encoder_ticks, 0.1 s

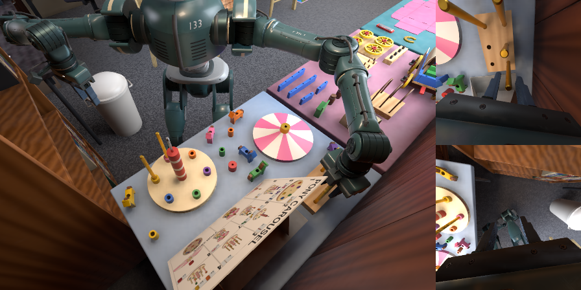R joints 111 72 -88 129 -70 103 84, 321 -277 248, 0 0 -100, -42 -91 0, 49. L joints 100 56 -104 61 98 -87 -62, 537 477 148, 0 0 -100, 91 42 0, 32. Torso joints 324. Base. Camera 813 203 750, -55 -7 -83, -8 100 -3
3315,2869,1051,3516,1249,3222,3003,49,3186,2687,859,2736,3163,1054,1348,32,324,0,0,2048

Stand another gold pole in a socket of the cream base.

3315,2869,1051,3516,1249,3222,3003,49,3182,2687,860,2738,3162,1058,1349,32,324,0,0,2048
